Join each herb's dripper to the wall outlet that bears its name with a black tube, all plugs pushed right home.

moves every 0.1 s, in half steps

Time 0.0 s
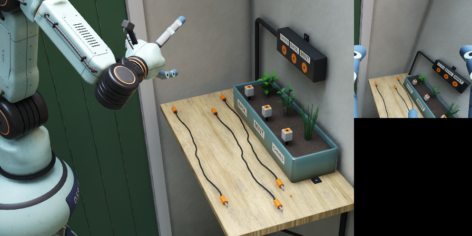C533 R479636544534508594592520465142t500418647i571541647m429541647e402590537

Rt500501500i499499500m501499500
Rt500506500i492495501m508495501
Rt500525506i476486506m524486506
Rt500543506i471483505m529483505
Rt500544503i471483502m529483502
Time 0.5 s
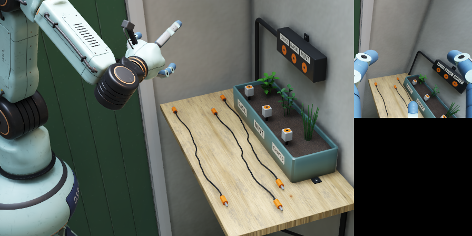C533 R479636544534508594592520465101t500443652i551529652m449529652e402590537

Rt500547493i471484498m529484498
Rt500547481i474485496m526485496
Rt500543472i478487495m522487495
Rt500536463
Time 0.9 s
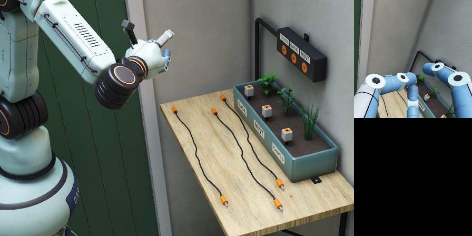C533 R479636544534508594592520465016t500504635i519511649m481511649e402590537

Rt500525470i493496498m507496498
Rt500514481
Rt500505490
hold
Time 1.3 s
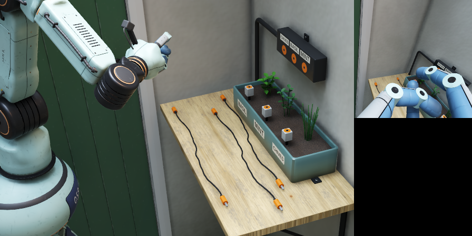C533 R479636544534508594592520465022t500529605i512507647m488507647e402590537

Rt500500497
R510512496498498500500t500499498
R526532491492496502500
R539548485482488505500
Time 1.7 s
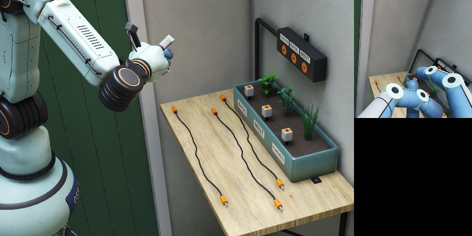C533 R482639543532510594592519466021t500528601i512507647m488507647e405591535

R545554482468480507500
R547554482460474505500
R543550485458470503500t500501501
R540548487458468503500
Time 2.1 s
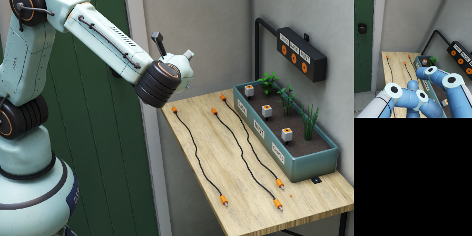C533 R491652539513537592597515480021t500528602i512507647m488507647e417597528

R540546487460466501500
R540546487460464497500
R540546489460464495500
R540546489462462495500
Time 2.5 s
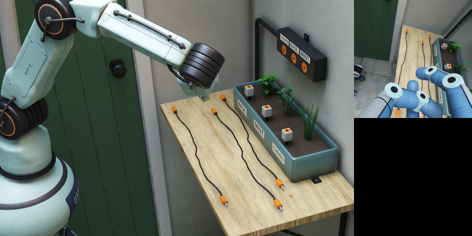C533 R500663536491564577599511503022t500529602i512507647m488507647e430605526

R540546489462460493500
R538548489462458493500
R536546491464456491500
R538546491466454491500
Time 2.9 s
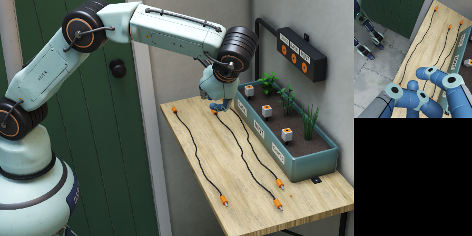C533 R508673533474583550594510533022t500529602i512507647m488507647e442615529

R536546491468452491500
R536548489468450489500
R536548489468450489500
R534548491470450491500
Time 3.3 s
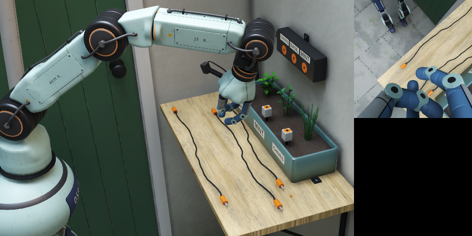C533 R516684530468593517577515563022t500529602i512507647m488507647e451624535

R534548491472448489500
R534548489472444489500
R534548489472444491500
R532548491474444491500
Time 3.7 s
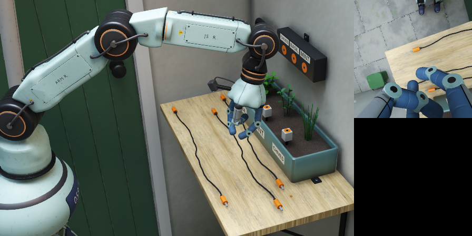C533 R524695526474595484547526584022t500529602i512507647m488507647e454627542

R532548491474442491500
R530548489474442491500
R530552489476440491500
R528554491476440491500
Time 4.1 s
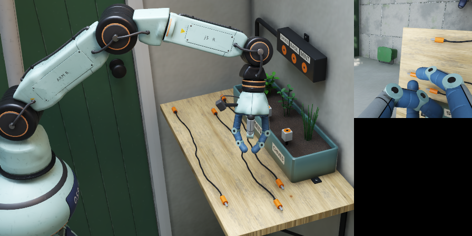C533 R532705523493591459509542590022t500529602i512507647m488507647e453625548

R528556491476440493500
R532568489478446495500
R538584489484456495500
R536586493490472496500
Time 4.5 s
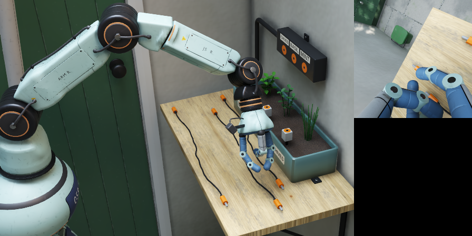C533 R541720521516583447476556580022t500529602i512507647m488507647e455627551

R524574497
R512548498
R504520498500500500500
hold
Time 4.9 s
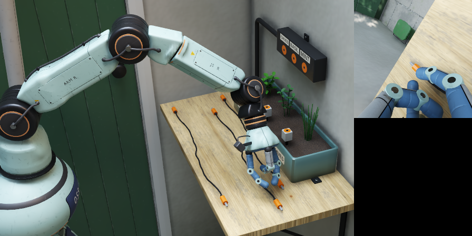C533 R545731521519582446473557577022t500529602i512507647m488507647e459634551

R498500500
hold
hold
R508522500500508500500t500499499
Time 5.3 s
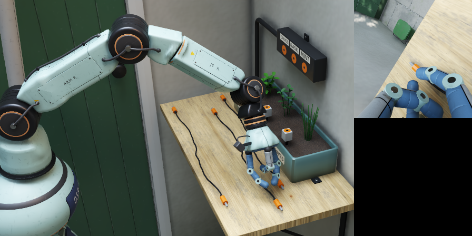C533 R545731521518582446473557577022t500529602i512507647m488507647e459634551

R514546502500514498500
R518558503500516498500
R516554503500516500500t500500501
R510542502500510500500
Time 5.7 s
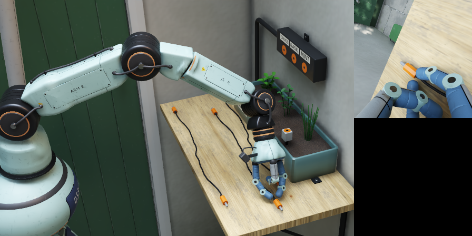C533 R548743521512582444483557580021t500528602i512507647m488507647e465647552

R504526500
R500510500t500500498
Rt500499497
hold
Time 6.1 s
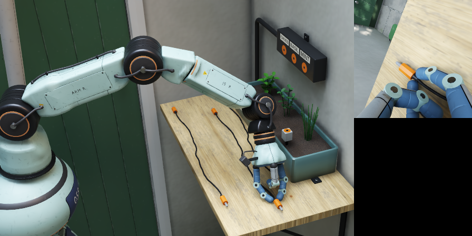C533 R548745521512582444483557580021t500528600i512507647m488507647e466650552

Rt500500499
Ri495497500m505498500
Rt500500501
Rt500500502m505498500
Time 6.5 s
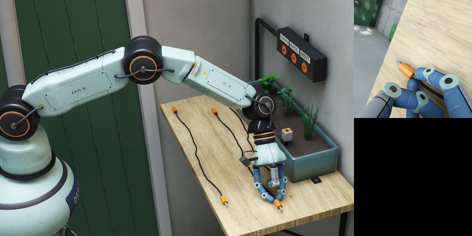C533 R548745522512582444483557580018t500528600i510505648m490505647e466650552

Ri493497498m507497498
Ri491497497m508497498
Rt500500498i489497496m510497497
Rt500500497i487498494m512497495
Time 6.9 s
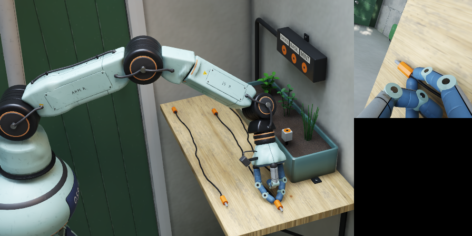C533 R548745522512582444483557580015t500528600i509503648m491503648e466650552

Ri486499493m513498494
Ri486501493m512501494
hold
hold
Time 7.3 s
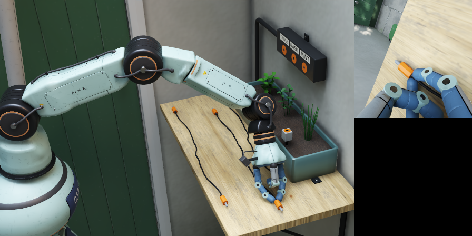C533 R548745521512582444483557580016t500528598i508504647m490504648e466650552

hold
hold
R500492500
R500482500
R500472500
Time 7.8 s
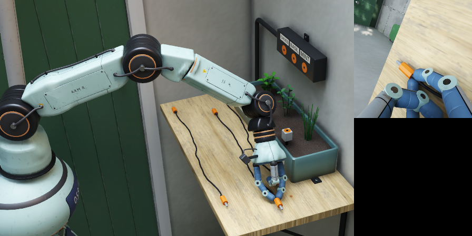C533 R548742521512582444483557580016t500528599i508505647m490505648e465649552

R500466500
R500466500
R500472500
R500482500
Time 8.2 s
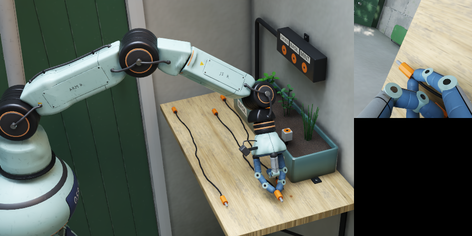C533 R548736521512582444483557580016t500528598i508505647m490505648e464645552

hold
hold
hold
R500476504
R500450514
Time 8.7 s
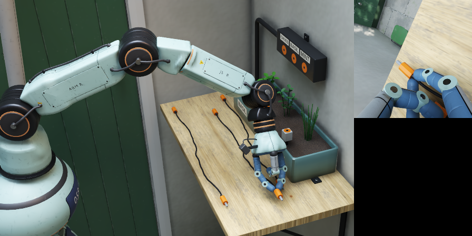C533 R548734522512582444483557580016t500528599i508505647m490505648e463643552

R495430536498488504500
R492424560494474508500
R489426576490460512500
R487438582485448518500
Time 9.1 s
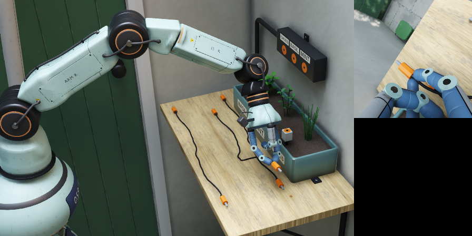C533 R547718533519580443466560573016t500528598i508505647m490505648e457632558

R487444586481444517500
R487448590479444517500
R487452592479444517500
R487452592479444517500
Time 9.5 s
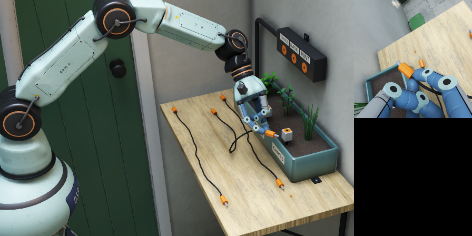C533 R544706553534575442432562540016t500528598i508505647m490505648e448622566

R487452590477446515500
R487452592476446513500
R487452590476448513500
R489452590474448513500
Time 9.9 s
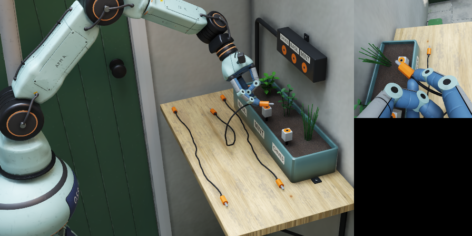C533 R541695573549568446418557498016t500528599i508505647m490505648e440615573

R489450592472448511500
R489452592472450511500
R495452594472454509500
R507456592474458507500
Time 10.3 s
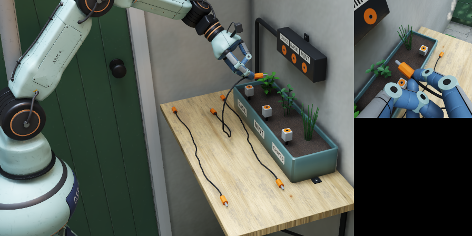C533 R539684594563562453423545455016t500528598i508505647m490505648e433612579

R523466579482474503500
R536480559492490502500
R539492537
R531500517
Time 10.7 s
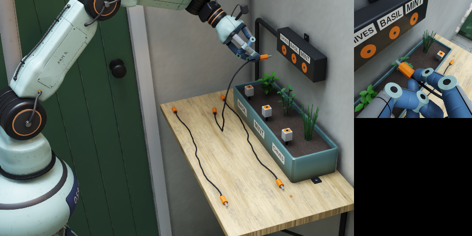C533 R546678608567559456428539442016t500528599i508505647m490505648e437618586

R518502505
hold
hold
hold
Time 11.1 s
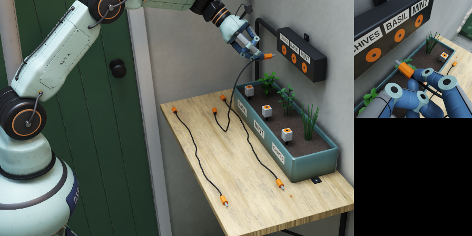C533 R548679609568559456428539442016t500528598i508505647m490505648e438620586

hold
hold
hold
hold
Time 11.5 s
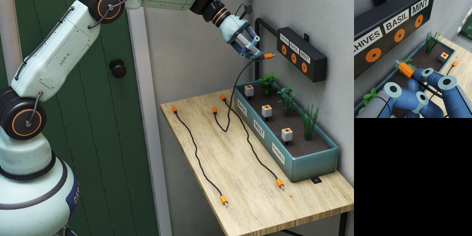C533 R548679609568559456429539442016t500528598i508505647m490505648e438620586

R512500514502496498500
R523500527502494496500
R527500529500496496500
R525500525500498496500
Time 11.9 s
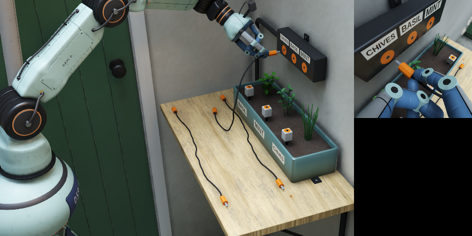C533 R553679614570558458431541440016t500528598i508505647m490505648e440624589

R516500515
R504500504500498498500
hold
hold
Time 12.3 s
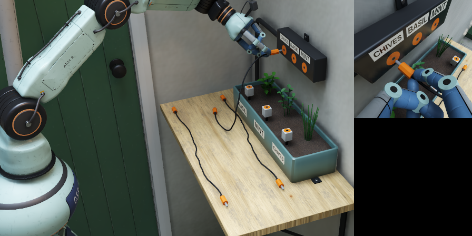C533 R554679615571557459432542440016t500528598i508505647m490505648e441626590

hold
hold
R506500502
R512500502
R514500502500502502500
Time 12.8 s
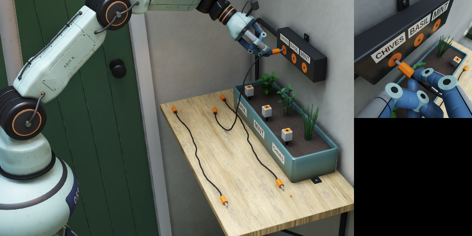C533 R555678615571557459432542440016t500528599i508505647m490505648e442627590

R512500504
R506500502500500500500
hold
hold
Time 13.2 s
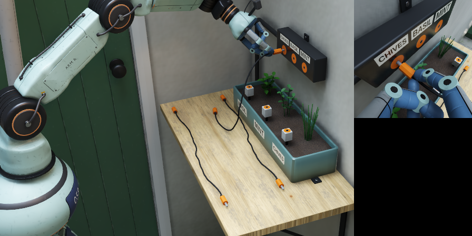C533 R557678616571557459431542440017t500528598i508506647m490507648e443630591

R502502500
hold
R504500502
R510500504
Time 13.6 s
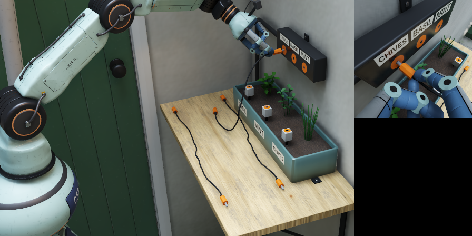C533 R557678616571557459431542440017t500528599i508507647m490507648e444630591

R524498509
R543496520
R545496522i499494499m504492497
R531500515i499487498m505485496
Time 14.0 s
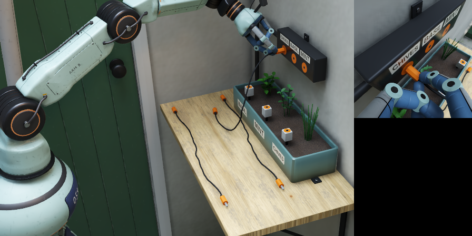C533 R562677619570558458431541441027t500528598i508516648m490517649e448641595

R514506500i499490498m503488497
R498510490t500500501i498489498
R492512486
R496508490t500500502i497495499m503493498
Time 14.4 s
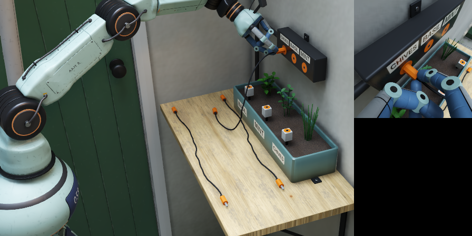C533 R560678618570557458431541441020t500528599i509509648m490510648e446636593

hold
hold
Rt500501502i504500499m497499498
Ri508499499m493499499
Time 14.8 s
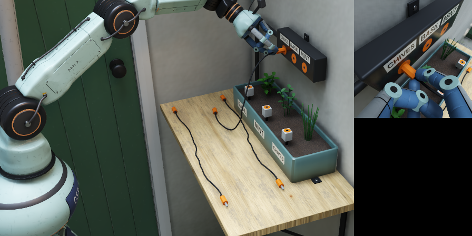C533 R560678617571557459431542440020t500528601i509507648m490508648e446635593

Rt500500498i509498499m491498499
Rt500499498i508498499m493498499
Rt500499498i500500499m501500500
Ri496501500m505501500
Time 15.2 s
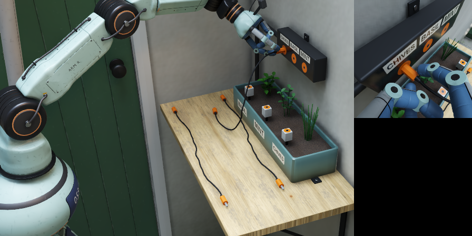C533 R560678617571557459431542440028t500528600i518505646m482506646e446635593

Ri494501501
Rm504500500
Rt500500501
Ri497500500m503500500
Rt500501502i496500498m505500499
Rt500501502i495501498m506499499
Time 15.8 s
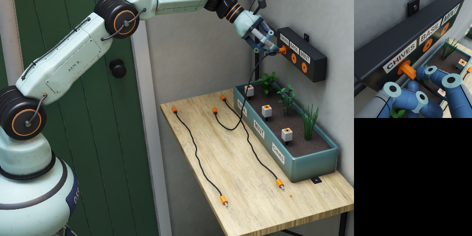C533 R560678617571557459431542440022t500528601i512507647m488507647e446635593

R498498500502500500500i495501497m506499498
R484482505506504500500m506499498
R470468509514510498500i497498498m505498497
R460470505532524499500t500499499i501499501m501499499
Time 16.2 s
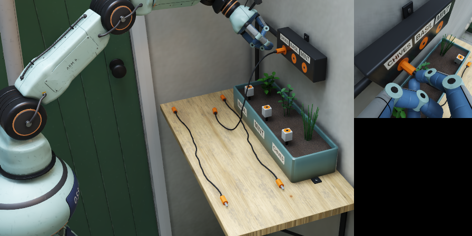C533 R556674618569560460428547448017t500529602i508507645m493506645e444631592

R458482497548538500500i503499502m497500501
R466502495554546500500m496501502
R472516499554550500500i502500501m496501501
R476524501554554500500
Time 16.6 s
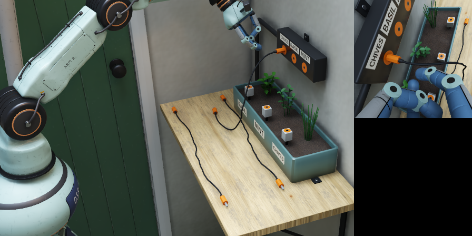C533 R548675618556576466419559499019t500528601i511507647m489507646e442627589

R478524499552556502500
R480526499548558502500t500500497
R480528501546560504500
R482528501544562504500
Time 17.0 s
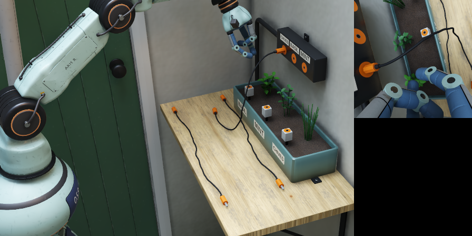C533 R543682618541588475431548554020t500528599i511507647m488507646e444628587

R482528499542564505500
R484528501540564505500t500500501
R484528501536566507500
R482528501534568509500t500500502
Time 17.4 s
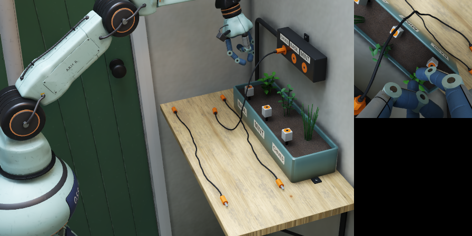C533 R539688619526595485467523592020t500528599i511507647m488507646e447630585

R484530501534568509500
R484530499532570511500t500500502
R482528499530572513500
R482528499526572513500t500500498
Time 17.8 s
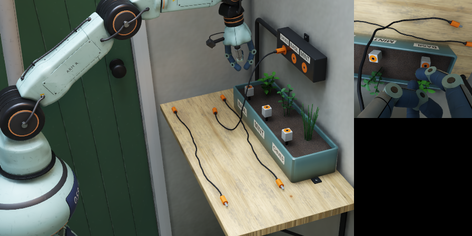C533 R535695619513599498519499598020t500528601i511507647m488507646e449631582

R482526501523572515500
R482526501523572517500
R482528501521572517500
R480526501519574519500
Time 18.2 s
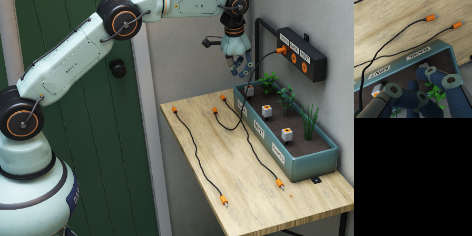C533 R530701620503599511568490572020t500528599i511507647m488507646e450630578

R480526501519576521500t500500501
R480526501517574523500
R478524501515572525500t500500502
R478524501515574525500t500500502
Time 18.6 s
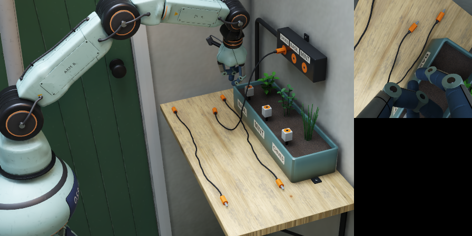C533 R525707621495597524597499522020t500528601i511507647m488507646e450627574

R478524501515574527500
R476522501513574528500t500500498
R476522501511572528500
R476520503511572530500
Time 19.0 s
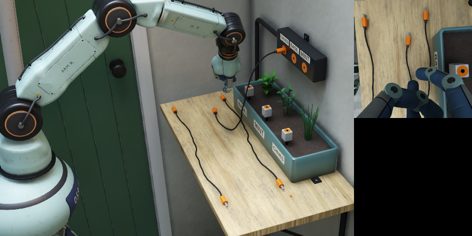C533 R520712622493592538592521467020t500528599i511507647m488507646e449624571

R474520503511572532500
R474522501511570534500
R476522501511570536500t500500501
R478526503509570536500
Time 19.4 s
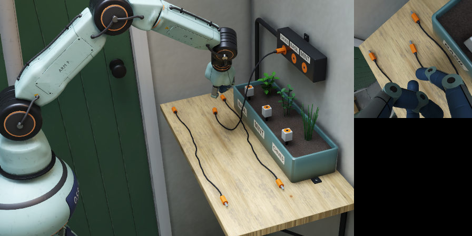C533 R514716622492587549554545429020t500528599i511507647m488507646e447621568

R478532503509570536500t500500502
R480548505509562534500t500500502
R482564507507550528500
R492570508503530518500t500500498
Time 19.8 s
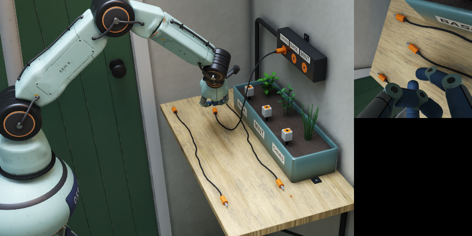C533 R510728624495582557508557418020t500528602i511507647m488507646e448622567

R502562506502510506500
R504536504
R502510502
hold
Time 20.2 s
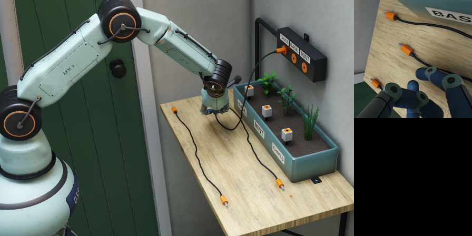C533 R511735624495582558505558419020t500528599i511507647m488507646e452627568

Rt500500501
R500502504
R503514522500498498500t500500502
R507528540t500500502
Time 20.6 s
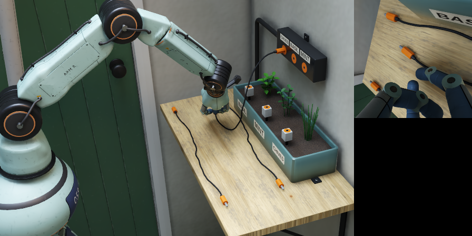C533 R511737628496582558507558419020t500528601i511507647m488507646e452628569

R508536550500498500500t500500501
R508540548500498500500t500500498
R505534528
R502522510
